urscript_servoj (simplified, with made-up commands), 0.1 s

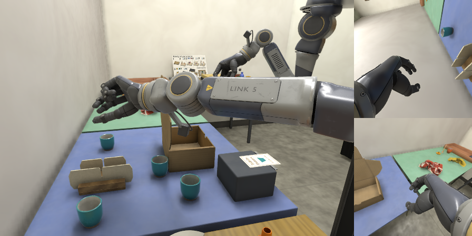R joints 31 10 -13 137 19 -102 29, 404 -218 225, 21 42 -88, 90 -43 1, 36, tips 15 21 124, 24 72 126, 6 73 125, -10 40 66, -22 39 60. L joints 62 62 -90 82 20 -6 -19, 686 282 223, 87 29 -40, -42 86 -29, 35, tips 15 -22 124, 24 -72 125, 6 -72 125, -10 -40 66, -21 -39 60. Torso joints 578. Base. Camera 398 721 374, 21 -93 -32, -98 -21 -1
right: servoj([0.5432, 0.1770, -0.2292, 2.3871, 0.3342, -1.7881, 0.5119])
right: rq_move(159)
right: set_thumb([0.015, 0.021, 0.124])
right: set_index([0.024, 0.072, 0.126])
right: set_middle([0.006, 0.073, 0.125])
right: set_ring([-0.010, 0.040, 0.066])
right: set_little([-0.022, 0.039, 0.060])
left: servoj([1.0762, 1.0738, -1.5644, 1.4356, 0.3499, -0.1125, -0.3398])
left: rq_move(161)
left: set_thumb([0.015, -0.022, 0.124])
left: set_index([0.024, -0.072, 0.125])
left: set_middle([0.006, -0.072, 0.125])
left: set_ring([-0.010, -0.040, 0.066])
left: set_little([-0.021, -0.039, 0.060])
set_torso([0.578])
set_base([0.000, 0.000, 0.0000])

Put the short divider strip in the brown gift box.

right: servoj([0.5433, 0.1777, -0.2290, 2.3875, 0.3349, -1.7889, 0.5122])
right: set_ring([-0.010, 0.040, 0.065])
right: set_little([-0.021, 0.039, 0.059])
left: servoj([1.0238, 1.1230, -1.6128, 1.4197, 0.4992, -0.2999, -0.4466])
left: rq_move(160)
left: set_index([0.024, -0.073, 0.125])
left: set_middle([0.006, -0.073, 0.125])
left: set_ring([-0.010, -0.041, 0.066])
left: set_little([-0.021, -0.039, 0.059])
set_base([0.000, 0.000, -0.0001])
